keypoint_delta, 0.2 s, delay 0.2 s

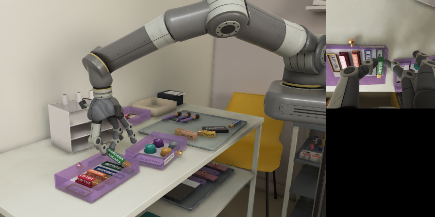R -176 389 927, 5 100 4, 54 -7 84, 13, tips 0 -19 175, 30 95 176, 0 17 178, -30 95 176. Base. Camera 460, 0 26 96, 100 -1 0

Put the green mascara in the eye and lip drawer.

R500502500496500493503499504t500497500i500501500m500503500r500500500 B500500500
